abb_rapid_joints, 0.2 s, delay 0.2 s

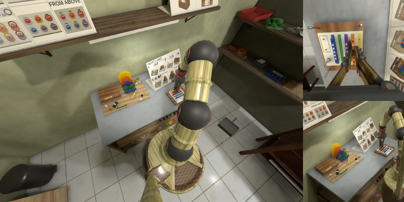R joints 41 23 30 87 0 40 50, 482 -386 59, 0 0 -100, 100 0 0, 9. Torso joints 191. Base. Camera 37 153 869, 46 -26 -85, -49 -87 0
MoveAbsJ [40.5,22.8,30.4,86.7,0.0,39.6,49.5], vmax, fine, tool0;
g_MoveTo 8.8;
Set_torso [190.7];
Set_base [0.0,0.0,0.0];

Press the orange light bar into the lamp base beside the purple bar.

MoveAbsJ [40.5,23.2,30.7,86.6,0.0,39.0,49.6], vmax, fine, tool0;
g_MoveTo 0.0;
